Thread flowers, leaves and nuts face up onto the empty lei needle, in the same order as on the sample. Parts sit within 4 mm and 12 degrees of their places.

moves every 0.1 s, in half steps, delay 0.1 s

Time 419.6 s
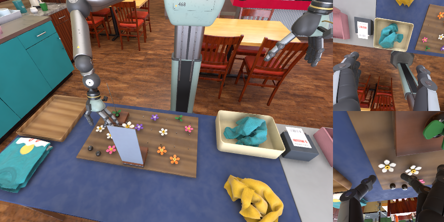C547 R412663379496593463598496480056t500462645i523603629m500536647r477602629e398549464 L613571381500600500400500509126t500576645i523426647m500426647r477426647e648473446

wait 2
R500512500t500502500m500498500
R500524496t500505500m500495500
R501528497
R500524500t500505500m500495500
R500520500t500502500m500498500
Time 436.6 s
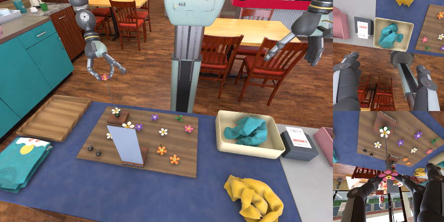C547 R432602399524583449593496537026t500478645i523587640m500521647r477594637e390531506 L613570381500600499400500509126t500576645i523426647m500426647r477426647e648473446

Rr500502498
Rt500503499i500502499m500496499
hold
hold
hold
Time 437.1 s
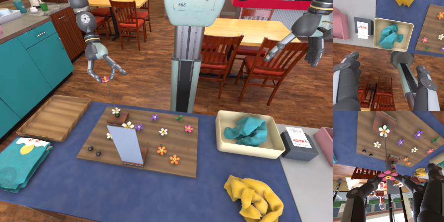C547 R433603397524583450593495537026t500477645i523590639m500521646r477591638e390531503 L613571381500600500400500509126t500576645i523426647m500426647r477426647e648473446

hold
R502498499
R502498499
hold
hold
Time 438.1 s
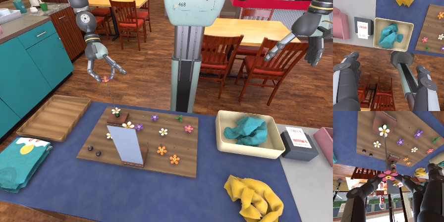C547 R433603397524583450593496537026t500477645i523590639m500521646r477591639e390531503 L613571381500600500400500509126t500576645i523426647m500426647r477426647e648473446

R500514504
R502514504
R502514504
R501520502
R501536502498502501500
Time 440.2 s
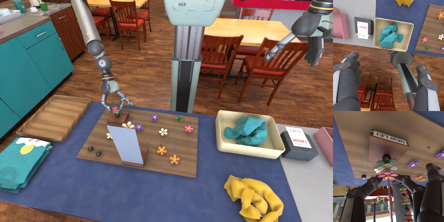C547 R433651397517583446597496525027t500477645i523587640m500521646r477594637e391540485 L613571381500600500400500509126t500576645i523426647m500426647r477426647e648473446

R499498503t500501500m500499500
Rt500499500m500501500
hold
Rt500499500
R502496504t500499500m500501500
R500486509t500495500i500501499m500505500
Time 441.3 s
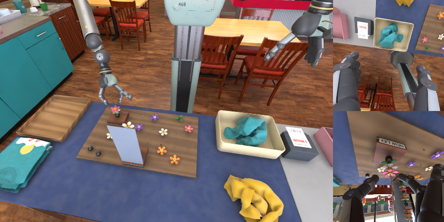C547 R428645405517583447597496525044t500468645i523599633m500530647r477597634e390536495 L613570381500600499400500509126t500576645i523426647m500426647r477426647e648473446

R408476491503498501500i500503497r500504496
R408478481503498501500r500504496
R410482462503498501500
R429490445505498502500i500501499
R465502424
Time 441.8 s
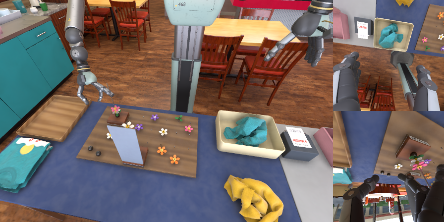C547 R404640398518584449596496527043t500469645i523602630m500529647r477602629e390534499 L613571381500600500400500509126t500576645i523426647m500426647r477426647e648473445

R498514409503500501500e508514402
R523526406503498503500e516516391
R534528405e523522393
R540536414e530528398
R538538419501500502500
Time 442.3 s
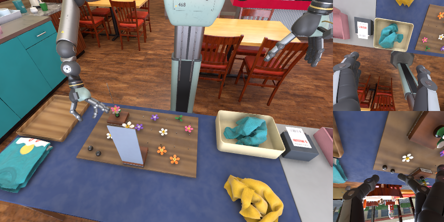C547 R406646373517586452596496528043t500469645i523602629m500529647r477602629e393539473 L613571381500600500400500509126t500576645i523426647m500426647r477426647e648473446

R540542420503500501500
R541544422
R540546424501498502500
R540544429
R532532446
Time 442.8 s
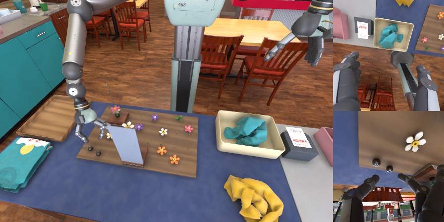C547 R416659351517587454596496529043t500469645i523602629m500529647r477602629e406549448 L613571381500600499400500509126t500576645i523426647m500426647r477426647e648473446

R520520467
R509510485
hold
hold
hold
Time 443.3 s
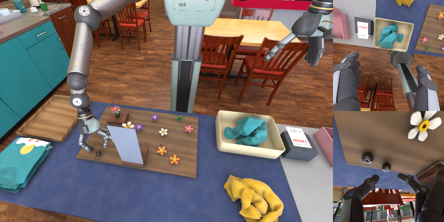C547 R420663344517587454596497529043t500469645i523602629m500529647r477602629e415555440 L613571381500600499400500509126t500576645i523426647m500426647r477426647e648473446

hold
hold
hold
hold
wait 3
R499510498t500503500m500497500
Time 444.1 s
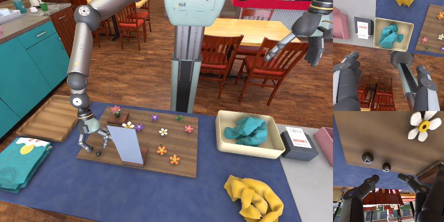C547 R420663344517587454596497529043t500469645i523602629m500529647r477602629e415555440 L613571381500600500400500509126t500576645i523426647m500426647r477426647e648473446

R500522496t500504499i500499501m500495499r500498502
R500526496t500502500i500501500m500499500r500501500
R499520498t500502500m500498500
R499518503t500504499i500496503m500494499r500497503
R501514502t500501500i500499501m500499500r500499500
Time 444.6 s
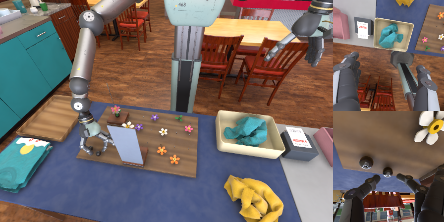C547 R420669342517587454596496529037t500472645i523603628m500526646r477603629e419559437 L613571381500600500400500509126t500576645i523426647m500426647r477426647e648473446

R501508502i500502498m500501500r500501499
Ri500504496
Ri500503497r500504496
Ri500503497r500503497
Rt500501500i500503497m500499500r500502498
Rt500505500m500496500
R500498504
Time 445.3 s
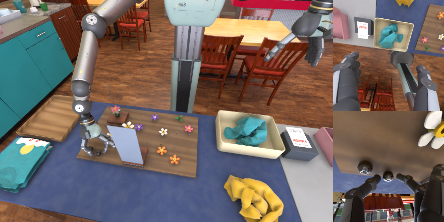C547 R420671342517587454596497529035t500473645i523600632m500526646r477600631e421561437 L613571381500600500400500509126t500576645i523426647m500426647r477426647e648473446

Rm500496500
Rt500505500m500496500
Rm500496500
Rt500504500m500496500
Rt500504500m500496500
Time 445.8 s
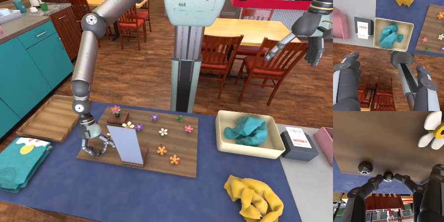C547 R420671342517587454596497529023t500479645i523599632m500520646r477600631e421561437 L613571381500600500400500509126t500576645i523426647m500426647r477426647e648473446

Rt500501500m500498500
Rt500503499i500501499m500494498r500500499
Ri500498501r500497502
Rt500505499i500497502m500493498r500496503
Ri500498502r500498502
hold
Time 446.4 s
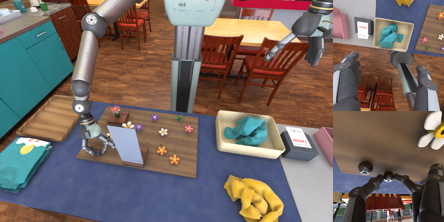C547 R420671342517587454596497529020t500481645i523595636m500518646r477594636e421561437 L613571381500600500400500509126t500576645i523426647m500426647r477426647e648473446

Ri500501499r500501499
hold
hold
hold
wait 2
R500478504
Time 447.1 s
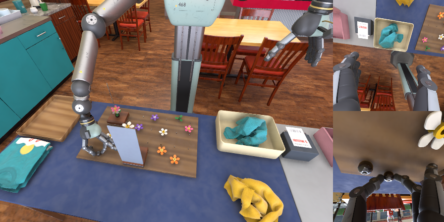C547 R420671342517587454596497529020t500481645i523590639m500519646r477590639e421561437 L613571381500600500400500509126t500576645i523426647m500426647r477426647e648473446

R501456506
R501440517
R503430531e451444527
R502416543500498500500
R504410551
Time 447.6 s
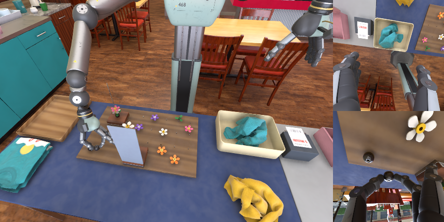C547 R420659346517587454596497529020t500481645i523590639m500519646r477590639e411551442 L613571381500600500400500509126t500576645i523426647m500426647r477426647e648473446

R506406552502498499500
R505406550502496499500
R505408550
R504410551
R504406551500498500500
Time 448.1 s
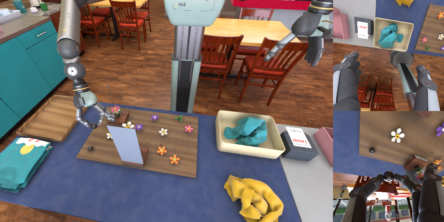C547 R421635360518587455595497531020t500481645i523590639m500519646r477590639e398536460 L613571381500600500400500509126t500576645i523426647m500426647r477426647e648473446

R505410555e476468559
R509416562502496499500e483474563
R514424568e484484567
R519436579500496500500
R523448584499496498500
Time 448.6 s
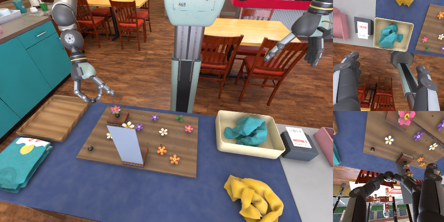C547 R423611377518587455594497533020t500481645i523590639m500519646r477590639e391529480 L613571381500600500400500509126t500576645i523426647m500426647r477426647e648473446

R526460591502496499500
R527472589502496499500
R526482567
R523490540500496500500
R518498510
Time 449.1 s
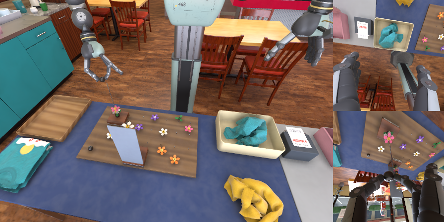C547 R429601399520587455593497536020t500481645i523590639m500519646r477590639e390531501 L613570381500600499400500509126t500576645i523426647m500426647r477426647e648473446

R515504489
R509504487
hold
hold
hold
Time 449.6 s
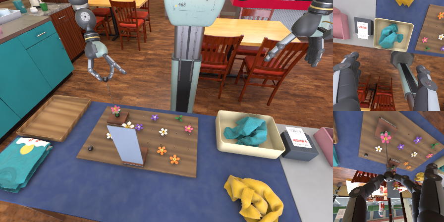C547 R432602398521587456593497537020t500481645i523590639m500519646r477590639e390531500 L613571381500600500400500509126t500576645i523426647m500426647r477426647e648473446

hold
hold
hold
hold
R501498502
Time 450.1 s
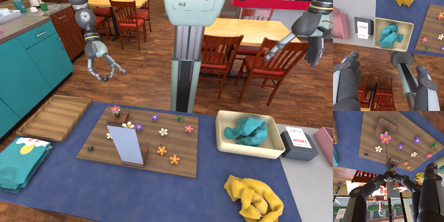C547 R432602399521587456593497537020t500481645i523590639m500519646r477590639e390531500 L613571381500600500400500509126t500576645i523426647m500426647r477426647e648473446

hold
hold
R501506502
R501514502
R501516502
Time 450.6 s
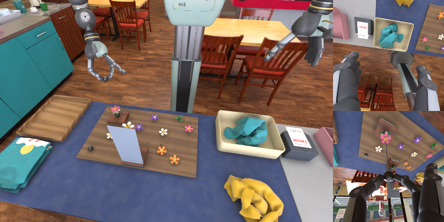C547 R432603399521587456593497537020t500481645i523590639m500519646r477590639e390531500 L613571381500600499400500509126t500576645i523426647m500426647r477426647e648473446

R501516502
R502518504
R502522504
R501542502
R501566502
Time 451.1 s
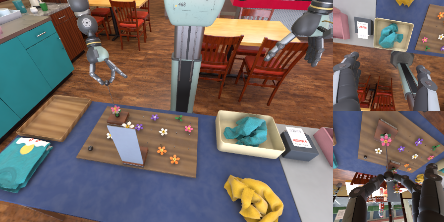C547 R432608399521587456593497537020t500481645i523590639m500519646r477590639e390531499 L613571381500600500400500509126t500576645i523426647m500426647r477426647e648473446

R499580503
R499586503
R502586504
R500584504
R500576504e501510460
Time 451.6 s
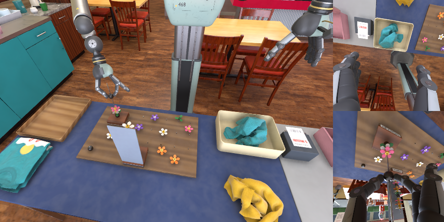C547 R432630399521587456593497537020t500481645i523590639m500519646r477590639e390534493 L613571381500600500400500509126t500576645i523426647m500426647r477426647e648473446

R502566504
R501544502
R502526504
R502510504
hold
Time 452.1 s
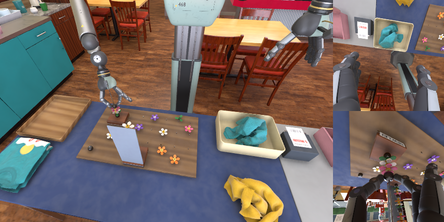C547 R432646399521587456593497537020t500481645i523590639m500519646r477590639e390536486 L613571381500600500400500509126t500576645i523426647m500426647r477426647e648473446

R501498502
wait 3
Rt500502499i500502499m500497499r500502499
Rt500499500i500501500m500499500r500501500
R501500502m500501500
Rt500499500
Rt500499500m500501500
